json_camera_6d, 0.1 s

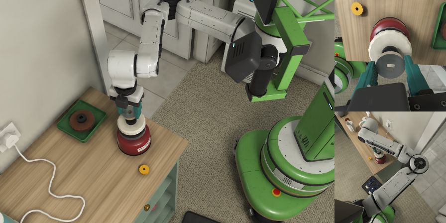R -123 -1 1072, 0 57 82, -95 -27 18, 49. Base. Camera 1080, 0 -57 -82
{"arm": {"position": [-0.123, -0.001, 1.072], "rotation": [-0.323, 0.780, -0.536, -0.946, -0.266, 0.183], "gripper": 0.049}, "base": [0.000, 0.000, 0.000]}

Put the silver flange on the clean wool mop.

{"arm": {"position": [-0.124, 0.000, 1.073], "rotation": [-0.323, 0.780, -0.536, -0.946, -0.267, 0.183], "gripper": 0.039}, "base": [0.000, 0.000, 0.000]}
